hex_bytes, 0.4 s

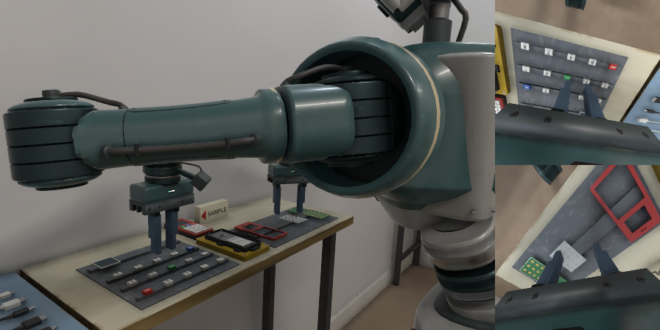R 117 293 1016, -1 100 0, -95 -1 -31, 55. L -149 274 693, 0 100 1, -65 0 -76, 23. Base. Camera 341, 0 17 99, 100 -2 0

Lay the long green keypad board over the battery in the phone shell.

64A5867FC80F7F24637F9800800800800800800CB1800800800
